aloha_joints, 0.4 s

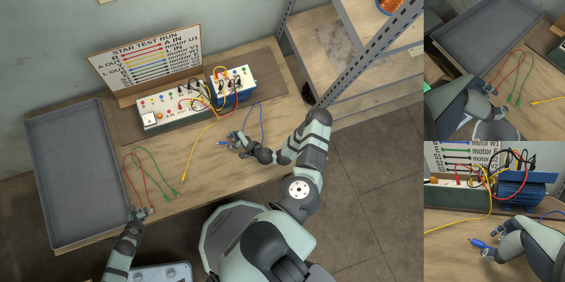R joints 61 66 40 119 -60 43 -55, 402 -279 849, 50 50 -70, 71 -71 0, 19, tips 12 18 104, 13 61 105, 5 37 62, -8 34 56. L joints 137 41 25 128 25 1 44, 428 152 1012, -7 -75 -65, -57 -51 65, 17, tips 13 -19 104, 13 -60 105, 5 -37 62, -8 -34 56. Torso joints 813. Base. Camera 220 25 2268, 16 -17 -97, -74 -68 0
[2.384, 0.714, 0.434, 2.231, 0.439, 0.015, 0.774, 0.21, 0.013, -0.019, 0.104, 0.013, -0.060, 0.105, 0.005, -0.037, 0.062, -0.008, -0.034, 0.056, 1.071, 1.160, 0.697, 2.073, -1.039, 0.749, -0.954, 0.23, 0.012, 0.018, 0.104, 0.013, 0.061, 0.105, 0.005, 0.037, 0.062, -0.008, 0.034, 0.056, 0.813, 0.000, 0.000, 0.000]

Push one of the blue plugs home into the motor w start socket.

[2.384, 0.714, 0.434, 2.230, 0.439, 0.015, 0.774, 0.22, 0.013, -0.019, 0.104, 0.013, -0.061, 0.105, 0.005, -0.037, 0.062, -0.008, -0.034, 0.055, 1.074, 1.150, 0.703, 2.073, -1.033, 0.771, -0.949, 0.21, 0.013, 0.019, 0.104, 0.013, 0.059, 0.105, 0.005, 0.037, 0.062, -0.008, 0.034, 0.055, 0.813, 0.000, 0.000, 0.000]
